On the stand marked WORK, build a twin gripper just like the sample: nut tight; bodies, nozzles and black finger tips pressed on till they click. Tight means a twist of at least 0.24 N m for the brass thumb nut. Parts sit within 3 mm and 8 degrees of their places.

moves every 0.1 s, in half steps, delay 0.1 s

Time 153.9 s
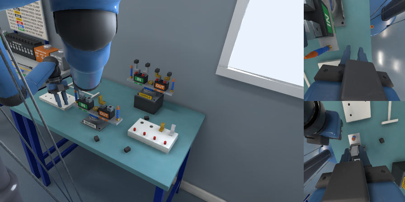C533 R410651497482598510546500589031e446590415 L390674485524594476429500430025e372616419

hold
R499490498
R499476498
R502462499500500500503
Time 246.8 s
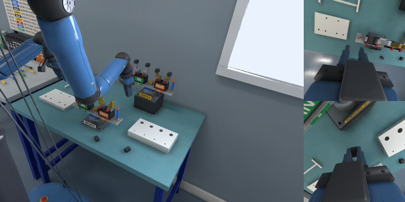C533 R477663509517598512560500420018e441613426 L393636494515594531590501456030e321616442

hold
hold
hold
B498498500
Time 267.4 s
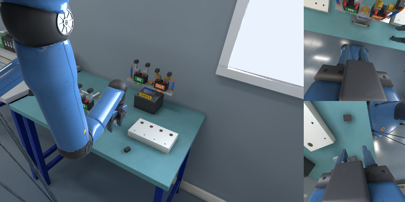C533 R467671442494600506437501422048e449617361 L407636445515594531590501456030e335616392

R566564458494514494500
R559564463494512494500
R541550475494508494500
R520532487497506495500
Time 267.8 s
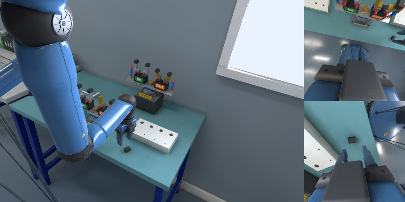C533 R481685433498600502430500428048e450617359 L407636445515594531590501456030e335616392

R507516496
R502506499
hold
hold
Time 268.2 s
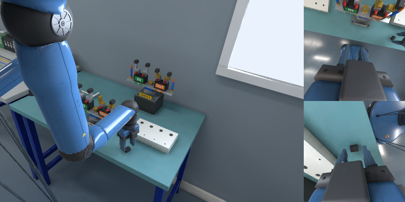C533 R484689431500600500428500430048e450617360 L407636445515594531590501456030e335616392

hold
hold
R498500501
hold
hold
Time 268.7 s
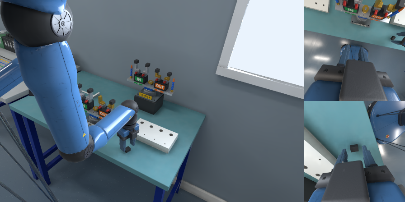C533 R484690431500600500428500430048e450617360 L407636445515594531590501456030e335616392

hold
R498512501
R498526504500502500500
R498530504
R498526501
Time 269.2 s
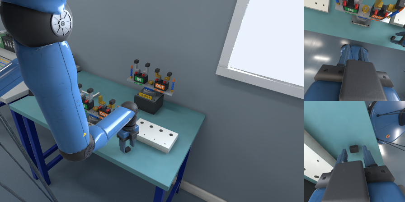C533 R483692432500600500428500431048e451617361 L407636445515594531590501456030e335616392

R499516498
hold
hold
R500498500500500500460
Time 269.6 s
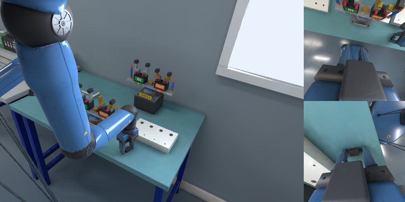C533 R483696432500600500428500431048e451617362 L407636445515594531590501456030e335616392

R500500500500500500460
R500500500500500500460
hold
R500500500500500500461
hold
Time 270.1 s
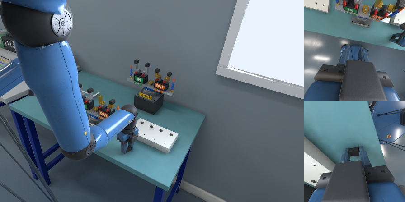C533 R483696432500600500428500431026e451617362 L407636445515594531590501456030e335616392

hold
hold
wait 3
R500486500
R498472501
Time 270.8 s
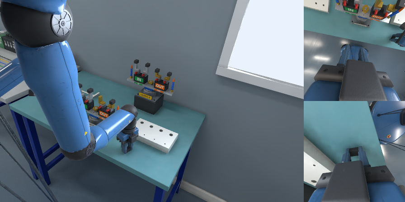C533 R483696432500600500428500431026e451617362 L407636445515594531590501456030e335616392

R492464503500498500500
R484458508
R467446522499496503500
R449434535499494503500
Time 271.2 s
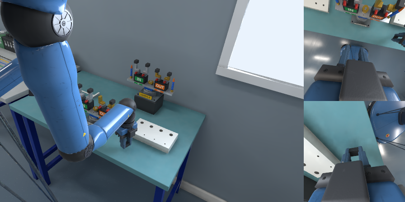C533 R481687433500600500429500430026e450617360 L407636445515594531590501456030e335616392

R439432541499494503500
R440438540499494503500
R454454531499496503500
R465466523
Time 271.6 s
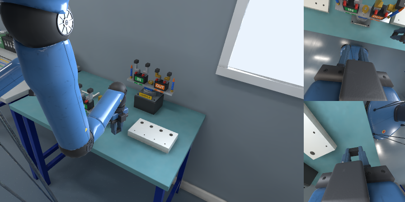C533 R468673442499600500432499426026e449617363 L407636445515594531590501456030e335616392

R467468522499498503500
R461460528501496502500
R449448542501494502500
R439438553499492503500
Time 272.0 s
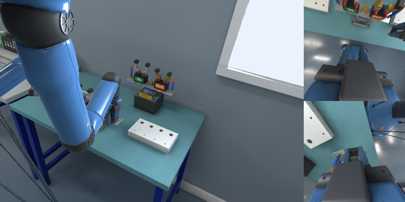C533 R460665448497600501434499425026e449616368 L407636445515594531590501456030e335616392

R438434566499490503500
R445440569500488500500
R462454562500488500500
R479468551500490500500
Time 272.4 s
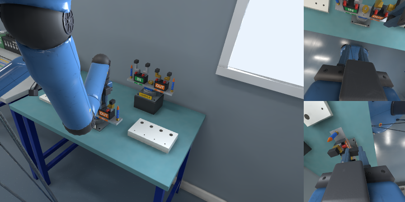C533 R447651462497600500440498420026e447612382 L407636445515594531590501456030e335616392

R488480539502492499500
R492486534502494499500
R491488544501490497500
R488488557501486497500
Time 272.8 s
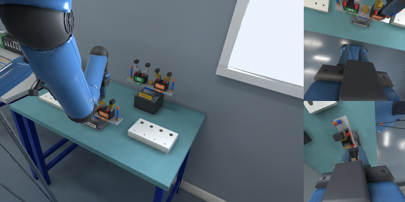C533 R444647471498600500445499416026e446607392 L407636445515594531590501456030e335616392

R490498546501488497500
R495508525501490497500
R499508510
R499504503
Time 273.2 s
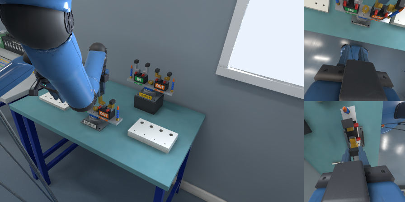C533 R442647480500600500453500412026e445602401 L407636445515594531590501456030e335616392

hold
hold
R500500500
hold
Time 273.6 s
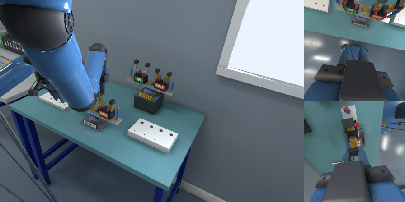C533 R442648480500600500453500412026e444602401 L407636445515594531590501456030e335616392

hold
hold
hold
hold
R498502501501500502500
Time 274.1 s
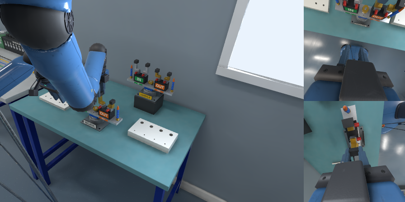C533 R442648480500600500453500412026e444602401 L407636445515594531590501456030e335616392

R498506504501498502500
R499510503
R500512500
R501518497
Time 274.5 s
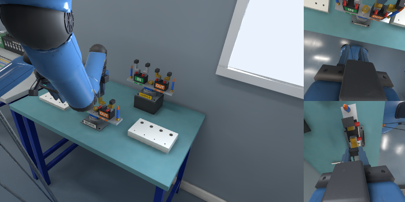C533 R442649480499600500454500411026e445602401 L407636445515594531590501456030e335616392

R499522498
R501526497
R502528499
R502532499
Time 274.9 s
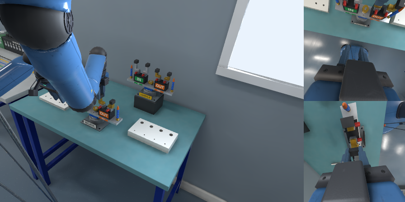C533 R442652480499600501454501411026e445602400 L407636445515594531590501456030e335616392

R501528497
R501530497
R502528499
R502516499
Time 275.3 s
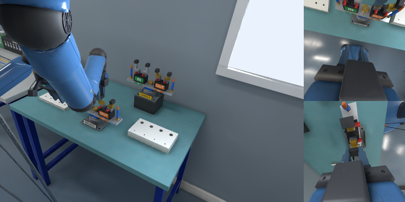C533 R442653480500600502454501411026e445602401 L407636444515594531590501456030e335616392

R501504497
R501500497
hold
hold
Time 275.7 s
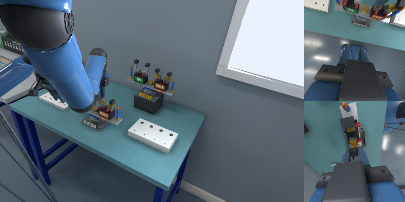C533 R442653480499600500454500411026e445603400 L407636445515594531590501456030e335616392

hold
hold
hold
hold
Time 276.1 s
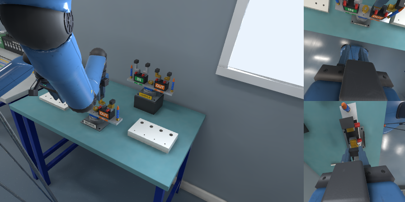C533 R442653480499600501454500411026e445603400 L407636445515594531590501456030e335616392

R500502500500500500511
hold
hold
hold
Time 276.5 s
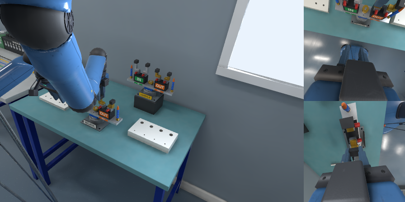C533 R442653480499600501454500411026e445603400 L407636445515594531590501456030e335616392

hold
hold
R500496500
R500484500
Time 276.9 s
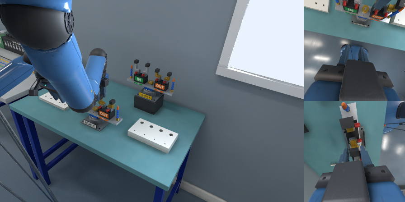C533 R442654480499600500454500411037e444603400 L407636445515594531590501456030e335616392

R500470500500500500522
R502460499499498498500
R505456497498494497500
R515468483498486494500
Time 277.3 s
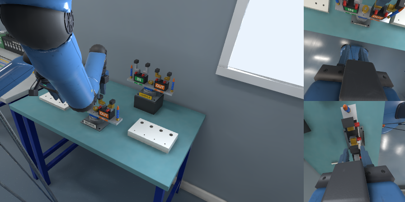C533 R442648480500600500454500411037e444602401 L407636445515594531590501456030e335616392

R530484465499480488500
R544498451500476486500
R550504445499474484500
R539504454500480486500
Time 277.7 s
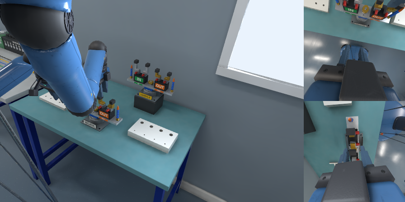C533 R448643473507600501467503406037e445606396 L407636445515594531590501456030e335616392

R526504468501484490500
R528504469501484490500
R531504460499480488500
R538502438500470483500
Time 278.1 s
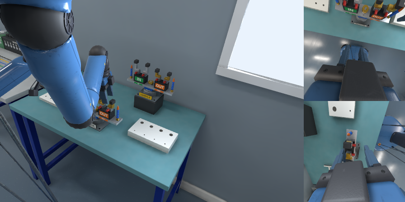C533 R456644464516599503482506402059e446610386 L407636445515594531590501456030e335616392

R540498420500462478500
R528492416499462477500
R513488423498468479500
R505488443499476484500
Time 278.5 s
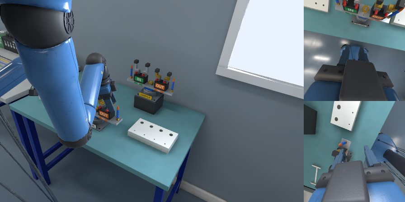C533 R463644449529595509509507401059e446616369 L407636445515594531590501456030e335616392

R500490464498484487500
R496490469497486488500
R493490461498482487500
R491492451500476483500
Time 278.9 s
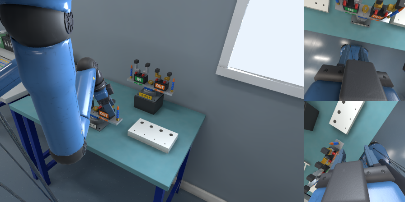C533 R464641438537592513525504403059e446617357 L407636445515594531590501456030e335616392

R492494445502474482500
R495502460503480486500
R498510479502488492500
R498510494499494496500
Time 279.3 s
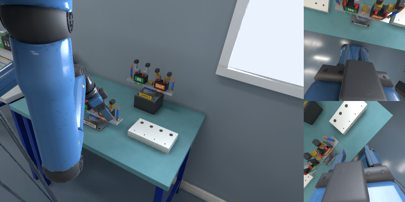C533 R462640428545586522542501409059e447617342 L407636445515594531590501456030e335616392

R498504501
hold
hold
hold
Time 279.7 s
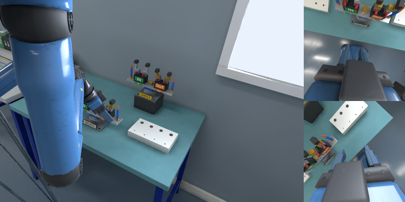C533 R462642428546586523544500410059e448617339 L407636445515594531590501456030e335616392

hold
hold
hold
hold
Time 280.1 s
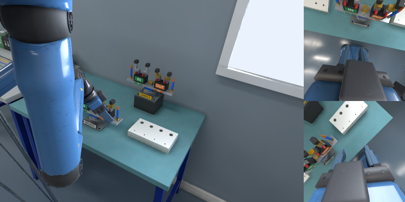C533 R462641427546586523544500410059e448617339 L407636445515594531590501456030e335616392

hold
hold
hold
hold
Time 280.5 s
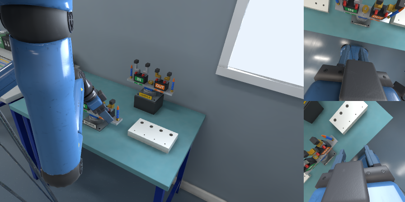C533 R462642428546586523544500410059e448617340 L407636445515594531590501456030e335616392

hold
hold
hold
hold
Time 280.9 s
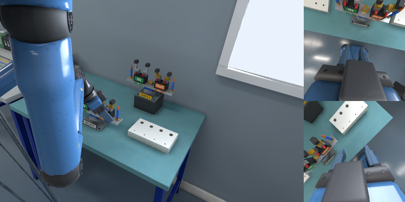C533 R462641428546586523544500410059e448617340 L407636445515594531590501456030e335616392

done
